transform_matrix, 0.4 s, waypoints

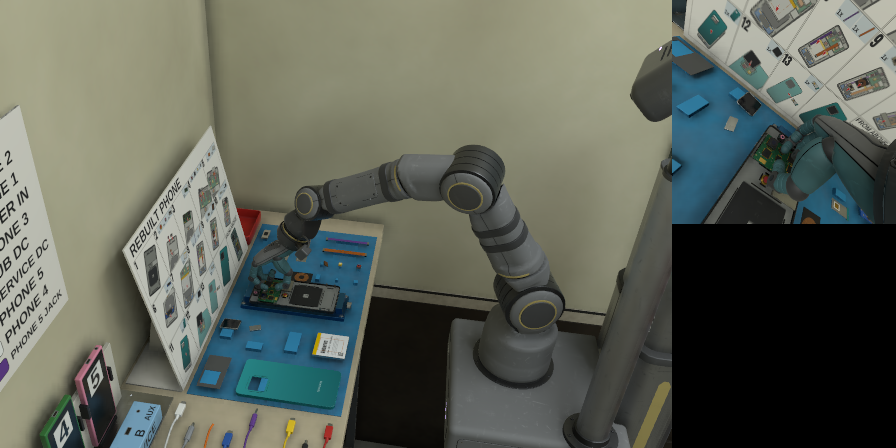R 534 -48 33, -13 14 -98, 99 -7 -14, 6, tips 14 26 90, 15 53 93, 6 37 62. Base. Camera 265 979 928, 12 -81 -57, -99 -16 3
matrix: 0.090 0.987 -0.133 0.534 0.988 -0.072 0.135 -0.048 0.124 -0.144 -0.982 0.033; gripper: 0.006; thumb: 0.014 0.026 0.090; index: 0.015 0.053 0.093; middle: 0.006 0.037 0.062
base: 0.000 0.000 0.000

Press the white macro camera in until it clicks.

matrix: 0.089 0.986 -0.141 0.534 0.989 -0.071 0.133 -0.048 0.121 -0.151 -0.981 0.045; gripper: 0.009; thumb: 0.014 0.027 0.090; index: 0.014 0.057 0.094
